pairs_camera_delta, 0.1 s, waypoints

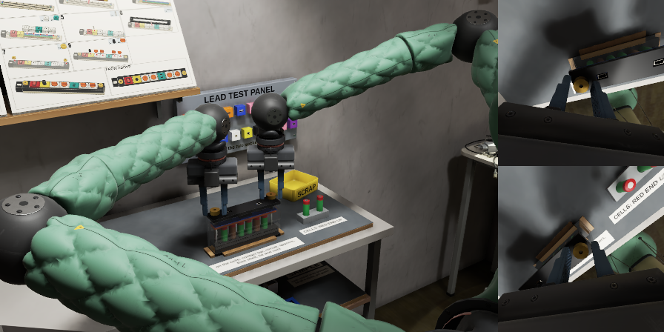R 54 68 1199, 2 92 38, 100 -1 -4, 33. L -80 100 1131, 2 92 38, 100 -2 0, 33. Camera 656, -3 -92 -39

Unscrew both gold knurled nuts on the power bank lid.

R: position x=+0 y=+1 z=+0 rotation rx=+0.0 ry=+2.2 rz=+0.9 | L: position x=+0 y=+1 z=+0 rotation rx=+0.0 ry=+2.3 rz=+0.9
